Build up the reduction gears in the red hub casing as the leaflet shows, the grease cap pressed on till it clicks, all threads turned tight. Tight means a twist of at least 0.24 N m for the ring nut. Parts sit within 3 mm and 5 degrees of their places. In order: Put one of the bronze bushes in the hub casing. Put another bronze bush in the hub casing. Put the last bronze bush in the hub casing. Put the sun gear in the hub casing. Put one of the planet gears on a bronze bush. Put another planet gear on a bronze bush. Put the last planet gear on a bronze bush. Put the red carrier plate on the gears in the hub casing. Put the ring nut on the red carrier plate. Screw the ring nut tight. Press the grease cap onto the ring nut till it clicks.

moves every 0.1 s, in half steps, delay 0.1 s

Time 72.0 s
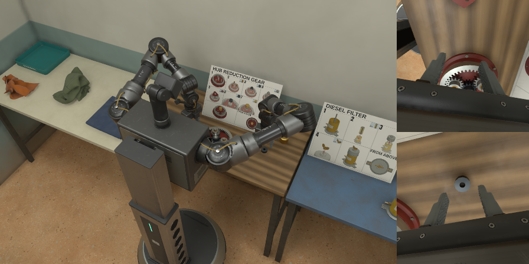C549 R568882554500600500590500456054e593782508 L468870585500600500571500570060e430775628

L400526549500498500500
L403530547
L414534541e406530524
L429536532501500502500e426530517
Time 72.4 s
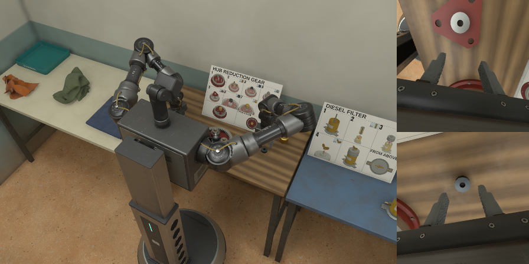C549 R568882554500600500590500456054e593782508 L449875594501600499570500571060e409781635

L457534519
L482530509
L497520502
hold
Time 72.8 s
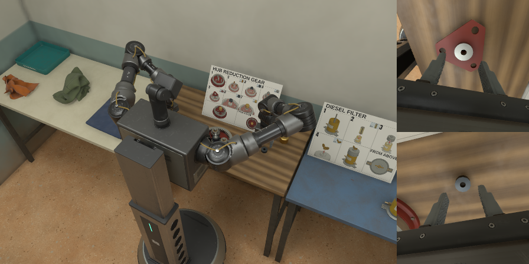C549 R568882554500600500590500456054e593782508 L441881597500600500571500571060e403787637

hold
hold
L500512500
L500526500
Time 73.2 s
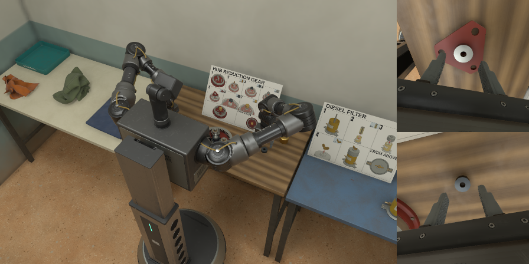C549 R568882554500600500590500456054e593782508 L441883597500600500570500571060e403788637

L498538501
L500542503500500500490
L500538503
L500526500
